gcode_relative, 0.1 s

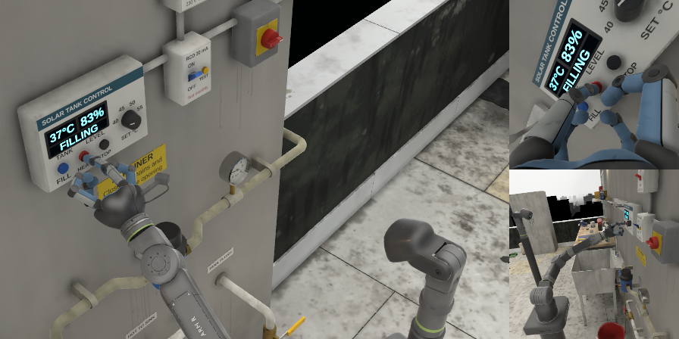R 634 262 1373, 91 -11 41, 42 23 -88, 7, tips 0 0 146, 23 0 108, 0 23 108, -23 0 108. Camera -308 902 2304, 49 -59 -65, -75 -66 3

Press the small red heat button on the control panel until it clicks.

G91 G1 X0.8 Y0.1 Z0.0 A0.0 B0.0 C0.0 S7.3
